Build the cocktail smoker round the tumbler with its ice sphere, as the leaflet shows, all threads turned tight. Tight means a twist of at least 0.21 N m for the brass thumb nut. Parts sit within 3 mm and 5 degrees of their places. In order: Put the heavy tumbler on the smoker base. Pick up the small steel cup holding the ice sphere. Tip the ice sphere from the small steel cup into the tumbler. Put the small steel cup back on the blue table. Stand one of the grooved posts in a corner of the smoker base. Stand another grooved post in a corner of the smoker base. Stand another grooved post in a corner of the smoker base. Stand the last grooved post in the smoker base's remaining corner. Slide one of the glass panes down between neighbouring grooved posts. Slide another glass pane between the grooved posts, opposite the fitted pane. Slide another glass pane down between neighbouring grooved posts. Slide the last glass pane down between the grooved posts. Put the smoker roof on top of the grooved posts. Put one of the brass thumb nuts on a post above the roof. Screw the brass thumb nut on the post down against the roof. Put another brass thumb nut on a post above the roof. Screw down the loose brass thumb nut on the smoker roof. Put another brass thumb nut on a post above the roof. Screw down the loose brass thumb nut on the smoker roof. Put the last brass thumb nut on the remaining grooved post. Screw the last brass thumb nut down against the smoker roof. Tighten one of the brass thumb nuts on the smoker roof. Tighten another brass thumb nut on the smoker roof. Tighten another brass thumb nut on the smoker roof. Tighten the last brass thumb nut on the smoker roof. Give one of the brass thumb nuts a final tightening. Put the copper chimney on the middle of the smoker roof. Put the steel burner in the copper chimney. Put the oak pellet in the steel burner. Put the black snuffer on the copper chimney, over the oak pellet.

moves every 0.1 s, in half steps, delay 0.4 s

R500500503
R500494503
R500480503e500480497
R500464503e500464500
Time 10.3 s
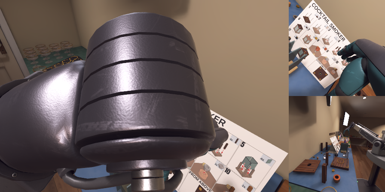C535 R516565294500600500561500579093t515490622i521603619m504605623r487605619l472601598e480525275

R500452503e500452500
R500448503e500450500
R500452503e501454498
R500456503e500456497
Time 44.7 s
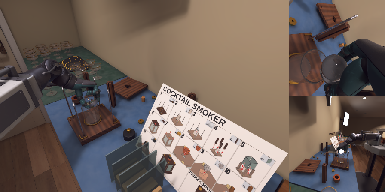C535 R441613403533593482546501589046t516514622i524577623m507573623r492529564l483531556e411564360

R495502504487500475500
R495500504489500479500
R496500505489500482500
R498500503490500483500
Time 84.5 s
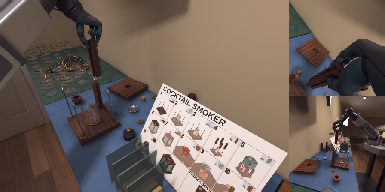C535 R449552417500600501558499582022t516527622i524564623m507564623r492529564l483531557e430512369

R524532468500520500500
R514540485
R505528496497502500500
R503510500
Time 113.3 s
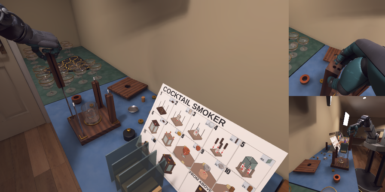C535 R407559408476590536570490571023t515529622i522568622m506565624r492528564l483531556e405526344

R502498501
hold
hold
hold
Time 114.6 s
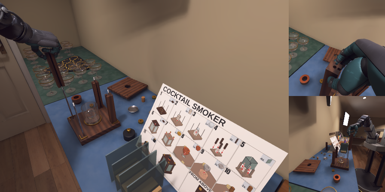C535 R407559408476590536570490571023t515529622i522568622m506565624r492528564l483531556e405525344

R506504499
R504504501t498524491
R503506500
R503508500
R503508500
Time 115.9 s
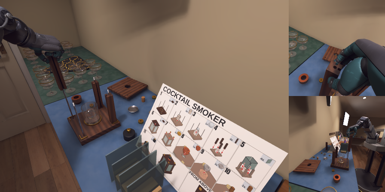C535 R409562408476590536570491571023t514529622i522568622m506565624r492528564l483531556e406528344

R502508501
R499508502
R503500500
R507500500
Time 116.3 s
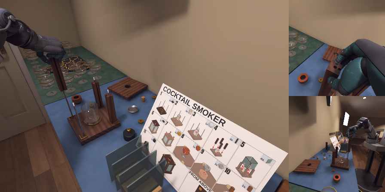C535 R410564408476590536570491571023t514529622i522568622m506565624r492528564l483531556e407529344

Rt500524491i500497499m499476488
hold
hold
hold
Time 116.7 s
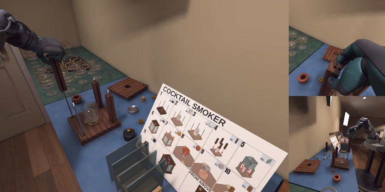C535 R410564408476590536570491571023t514529622i522568622m506565624r492528564l483531556e407529344

Ri500493499m505477488
R501498498
R498494499
R497490498t497525491i500497499m499478489
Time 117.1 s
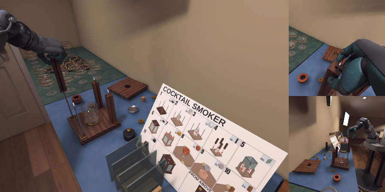C535 R410564408476590536570490571023t515529622i522570622m499563623r492528564l483531556e407530344

R495490496
R494490498
R494492501
R496498502
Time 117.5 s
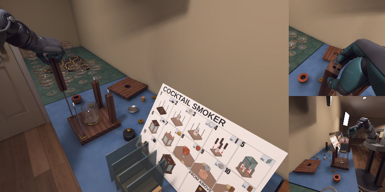C535 R409564408476590536570491571023t515528623i522567622m508564624r492528564l483531556e406529343

R495500504t501526491i500498500
R494502505
R498504503
R502506501
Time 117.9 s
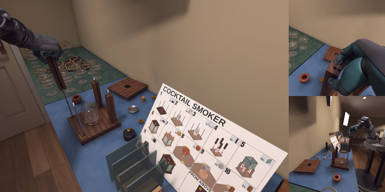C535 R407562408476590536570490571023t513527623i522567622m505564624r492528564l483531556e404528343

R503508500
R504508501
R507508500
R508508499
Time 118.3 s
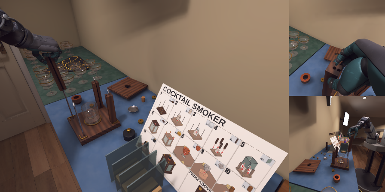C535 R406563408476590536570490571023t513527623i522567622m505564624r492528564l483531556e403529344

R508506499
R508504499
hold
hold
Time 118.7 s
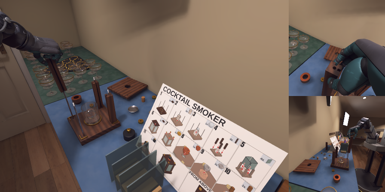C535 R406565408476590536570490571023t514528623i522567622m505564624r492528564l483531556e404530344

R504500501
R504512501
R507526500498500499500
R508534499
R507540500499502502500
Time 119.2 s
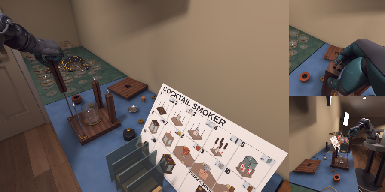C535 R407566408476590536570490571023t514528623i522567622m505564624r492528564l483531556e405531344

R506554499
R504566501497502500500
R504574501
R503578500
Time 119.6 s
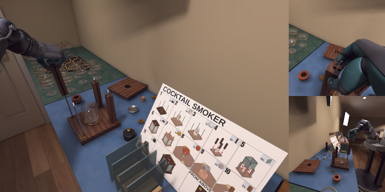C535 R408572408476590536570491571023t514528623i522568622m505564624r492528564l483531556e405537344

R503576500
R503572500
R503560500
R503546500
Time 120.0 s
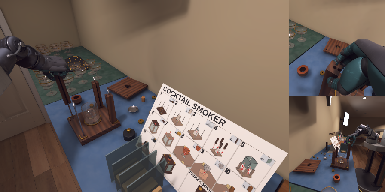C535 R408587408476591535571492570023t515528623i522568622m505564624r492528564l483531556e405549344

R503532500
R503522500
R503516500
R503512500
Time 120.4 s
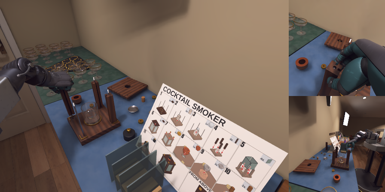C535 R408601408476591535571492570023t515528623i522568622m505564624r492528564l483531556e405560344

hold
R503502500
hold
hold
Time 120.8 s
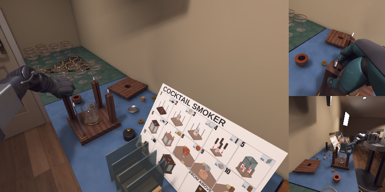C535 R408606408476591535571492570023t515528623i522568622m505564624r492528564l483531556e405564344

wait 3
R501498498
hold
hold
Rt499519493i499497499m500483492
Rt499507498i500499500m500494498r500500499
Rt500499500i500501500m500501500r500500499l500500499
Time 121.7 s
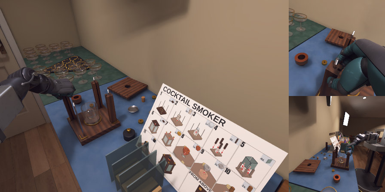C535 R408607408476591535571492570023t515528623i522568622m505564624r492528564l483531556e405564344

Rr500500499l500500499
Rt500499500i500501500r499500500l500500501
Rt500499500i500501500m500500499r500500501l500500501
Rt500497500i500503500m500502499
Rt500492500i500507501m500508499r500500503l500500502
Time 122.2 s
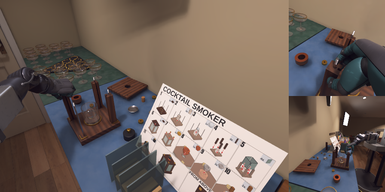C535 R408607408476591535571492570026t515527623i522570622m505567625r492528564l482531556e405564344

Rt500491499i501512501m501512499r500500505l500500508
Ri501511500r500502509l500500506
Ri501507500m501505499l500501509
Ri501502500r500501505l500501505
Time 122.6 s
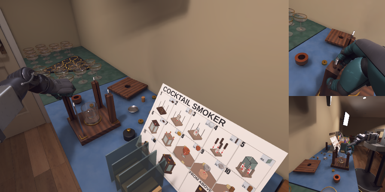C535 R408607408476591535571492570032t515524623i522573622m505569624r492528565l482531557e405564344

Ri500499500r499502505l500502507
Ri500498500r499501503l500501502
Ri500498500l500501502
Ri500498500r500500501l500500502
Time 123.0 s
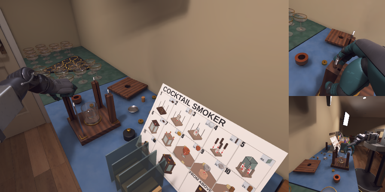C535 R408607408476591535571492570049t515517622i524584623m506579623r492530574l482531566e405564344

Ri500497500
R503496500i500499500
R503476500t500505499i500497500m500497500r500500498l501500499
R503452500t500499500i500499500m500501500r500500499l501501501
R503426500
R507408500
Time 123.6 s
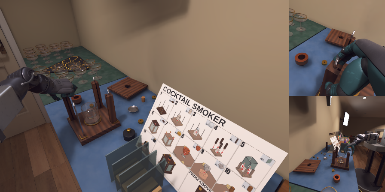C535 R408607408476591535571492570048t515517622i524580623m506579623r491531578l482532570e405564344

R524402498497502500500l500500501
R545410494496502499500
R573438490494504498500
R595468487491508498500
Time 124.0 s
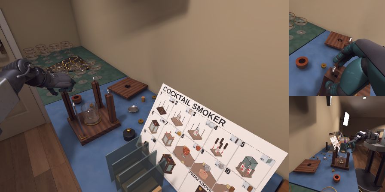C535 R408594408477591535571492570047t515517622i524579623m506579623r491531578l482532570e405551344

R606486485490508497500
R612494484491508496500
R609498485491508496500
R610498483490508497500
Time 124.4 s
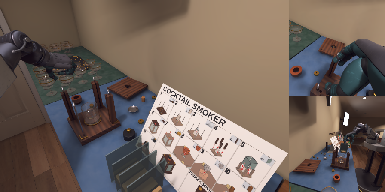C535 R420578406478592532573494568048t515516622i524579623m506579623r491531578l482532570e415538344

R612496484490508497500
R612496484491510496500
R612498484491510496500
R609498485490508497500
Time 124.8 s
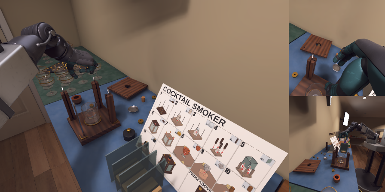C535 R443577402482595526577497564048t515516622i524579623m506579623r491531578l482532570e433536345

R612496484490508497500
R609496485491508496500
R609498485490508497500
R610498483490510497500
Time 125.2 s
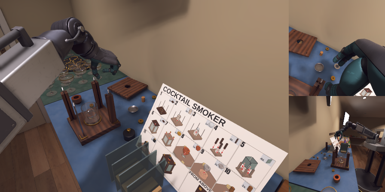C535 R468576399485597520581500559048t515516622i524579623m506579623r491531578l482532570e451533346

R610498483490510497500
R610498483490508497500
R612496484490508497500
R610496483490508497500
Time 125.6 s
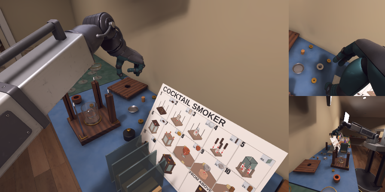C535 R492576395488598513584503554048t515516622i524579623m506580623r491531578l482532570e469531348

R612498484490508497500
R612500484490508497500
R610508483490508497500
R605520484490508497500
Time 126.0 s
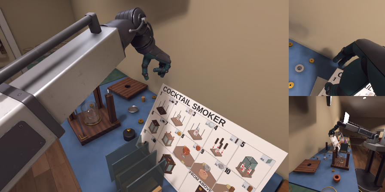C535 R515575391490599506587506548048t515516622i524579623m506580623r491531578l482532570e488529350

R595544487491508498500
R583566490493506500500
R559580492494504498500
R538586493497504498500
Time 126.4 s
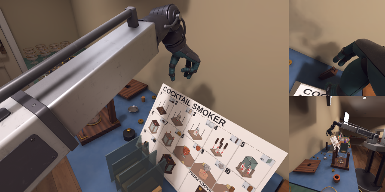C535 R539576388491600499590509543048t515516622i524579623m506580623r491531578l482532570e508529353

R520576497
R508560499
R501532498
hold
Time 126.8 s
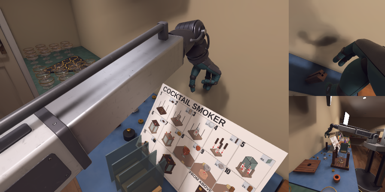C535 R555591385491599494592511539048t515516622i524579623m506580623r491531578l482532570e520543355

hold
hold
hold
hold
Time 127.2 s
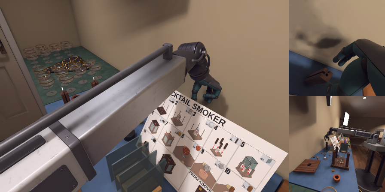C535 R557602385492599494592510538048t515516622i524579623m506580623r491531578l482532570e521550355

hold
R500500500
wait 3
R501518498500506500500
R501538498498510499500
R501548498
R500550500500502500500
